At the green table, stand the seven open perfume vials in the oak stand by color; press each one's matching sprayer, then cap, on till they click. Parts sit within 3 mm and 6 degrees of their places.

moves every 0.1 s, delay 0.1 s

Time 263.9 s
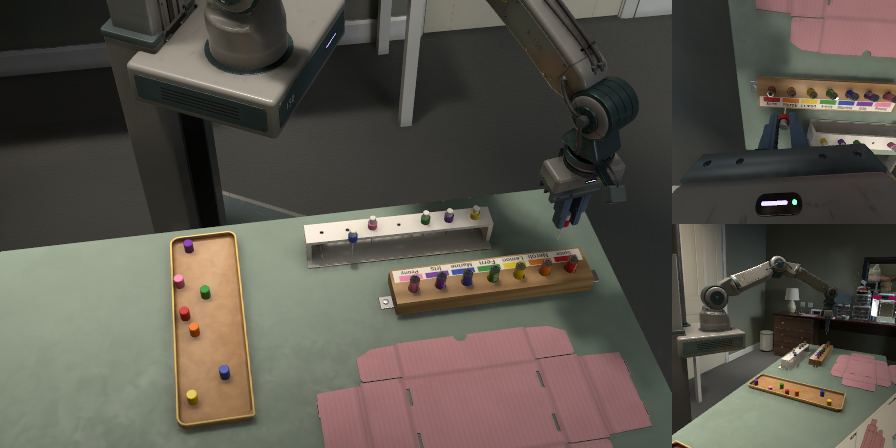C549 R590741456500600500403500477015e534653518

R517516494499509499500
hold
R502501499500501500500
hold
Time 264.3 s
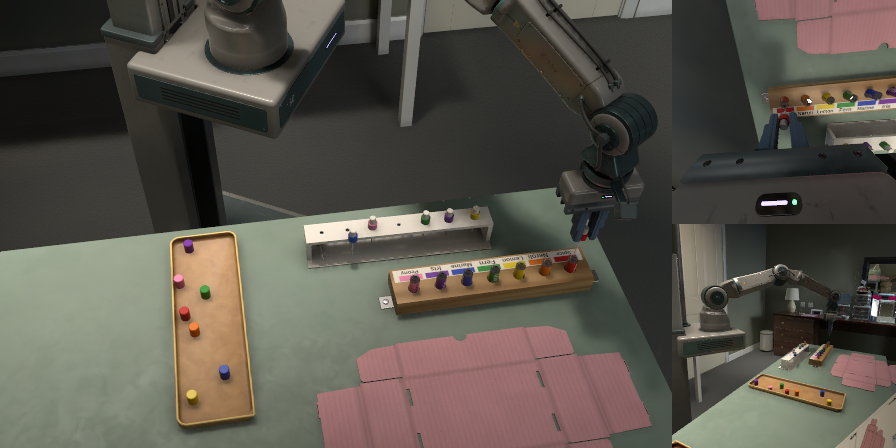C549 R595745455500600500401500485015e536660516

R499500500500500500500
hold
hold
hold
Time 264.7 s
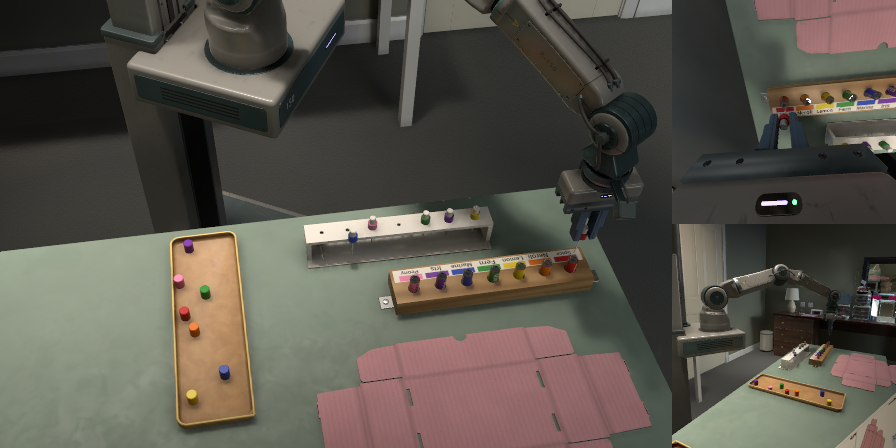C549 R594745455500600500401500485015e536660516

hold
R500500500
hold
R501503499501500497500
R501505499501500495500
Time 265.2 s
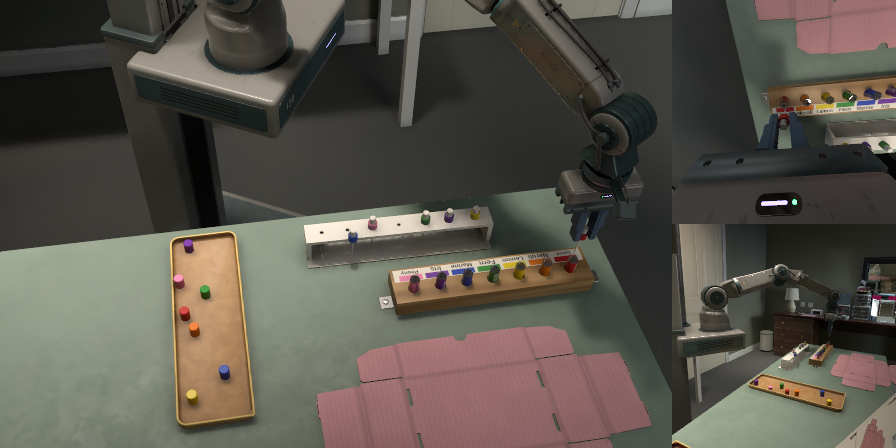C549 R595746455503600500401503485015e536659516

R500509498
R500513499
R500519500
R500521500
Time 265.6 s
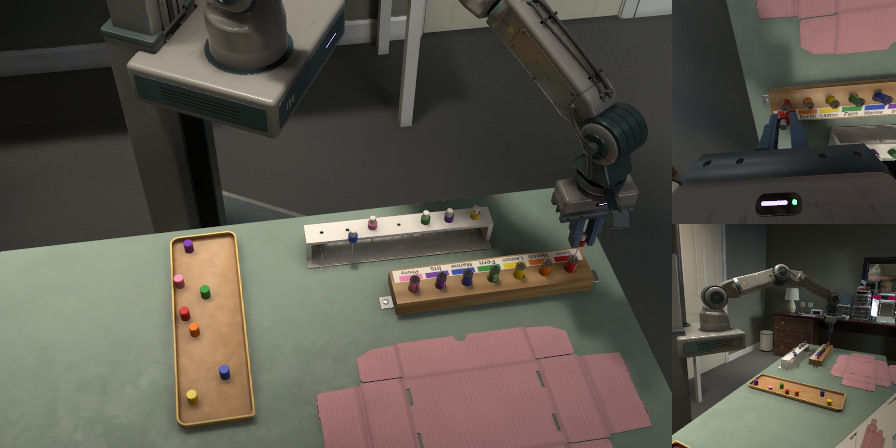C549 R595751454505600500401505485015e536661515

R499519500
R500515500
R500511500
R499508501
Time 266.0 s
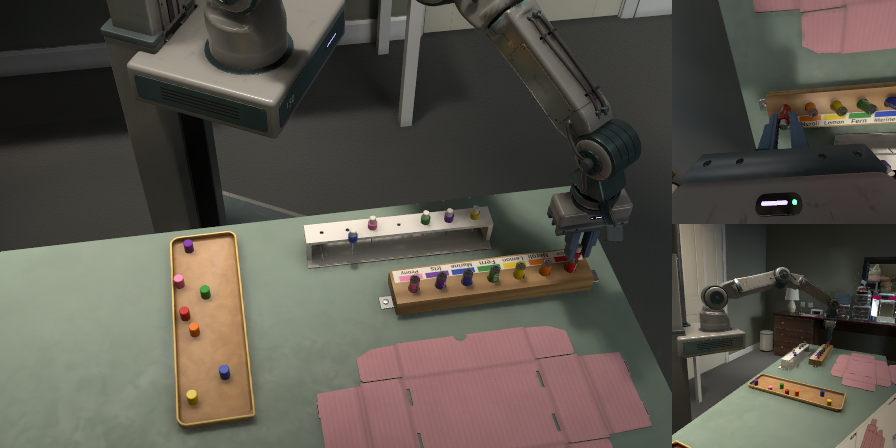C549 R595758455505600500401505485015e536664514

R499506501
R499507501
R500504500
hold
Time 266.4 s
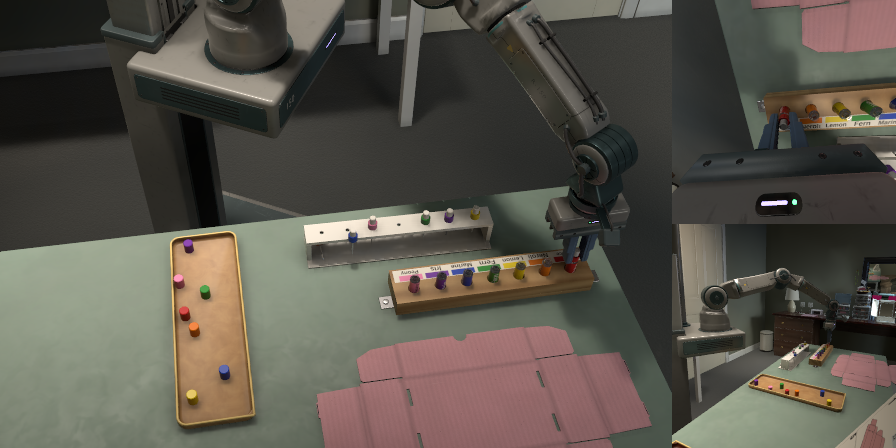C549 R594759455505600500401505485015e537665514

hold
R499509501
R498515501
R498518502
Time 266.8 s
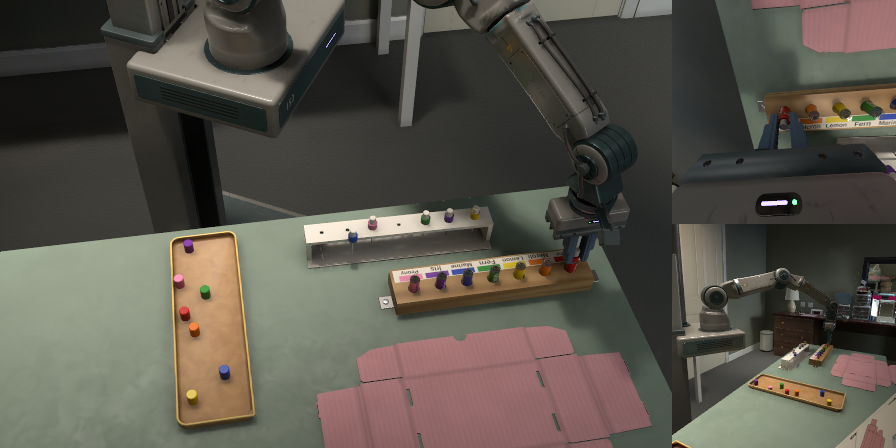C549 R594759455506600500401505485015e537665514

R497520502
R497519502
R498516501
R500509500
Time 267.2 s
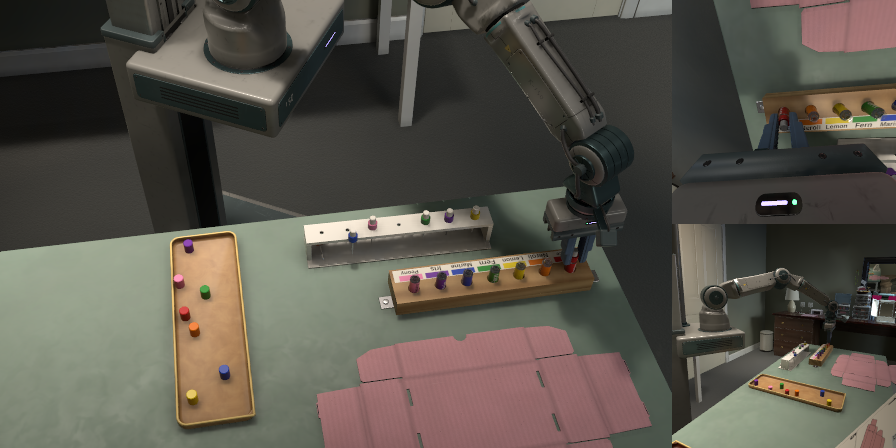C549 R594760455505600499401505485015e537665514

R502502499
R502500499
hold
hold
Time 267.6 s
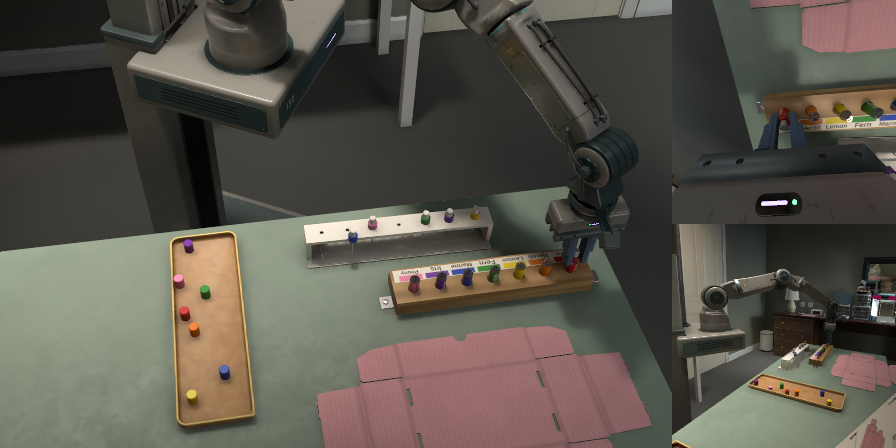C549 R594760454504600500401504485015e537666513

R501500500500500499513
hold
hold
hold
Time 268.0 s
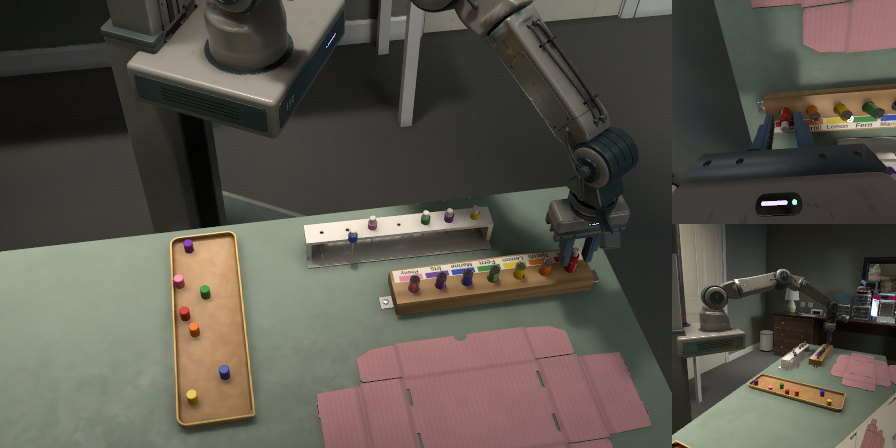C549 R595760455505600501401505485028e537666513

R499498500
R500487500
R498475500500499500500e498485506
R487471502500494500500
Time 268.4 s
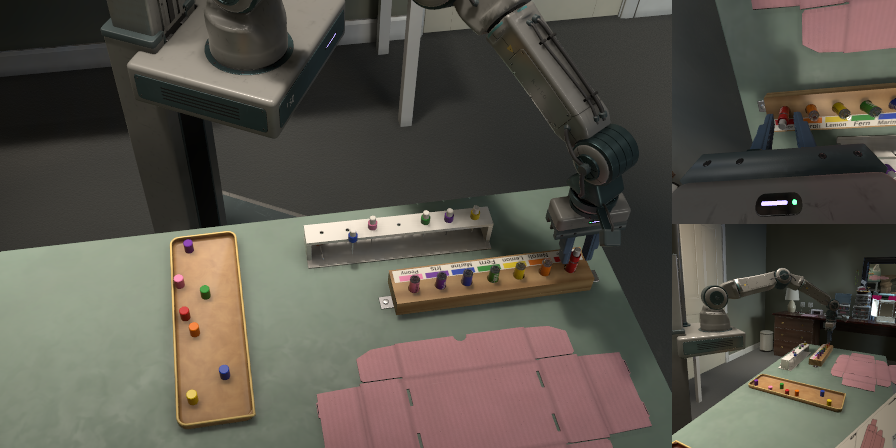C549 R595755454505600500401505485028e536663514

R472477504500488501500
R462486505499483501500
R460494505499481500500
R460499506499480500500
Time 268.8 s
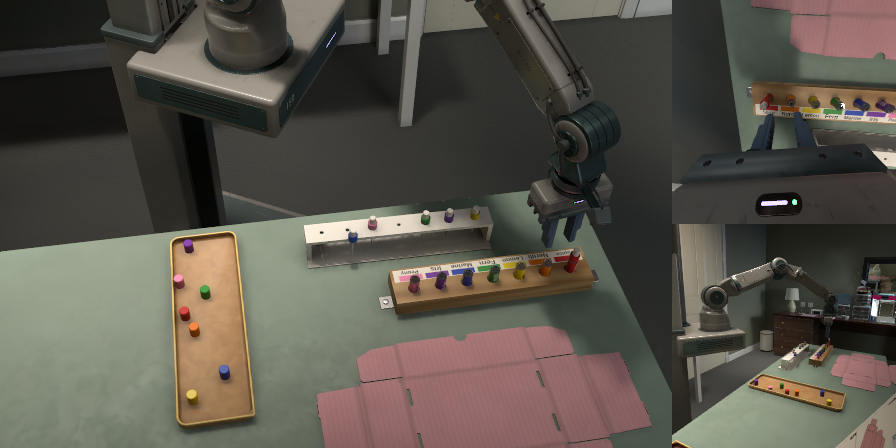C549 R582749456505600500407504465028e531648517

R460500505500480501500
R461499505500480501500
R461500505500481501500
R462500506499481501500
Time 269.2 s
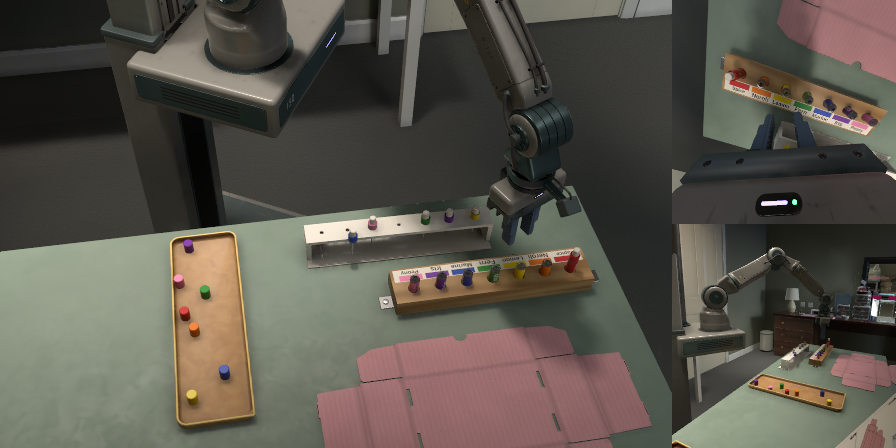C549 R564749458504600501421503438028e523637516

R462500505499481501500
R463499505500480501500
R462500504500480501500
R462500505500480501500
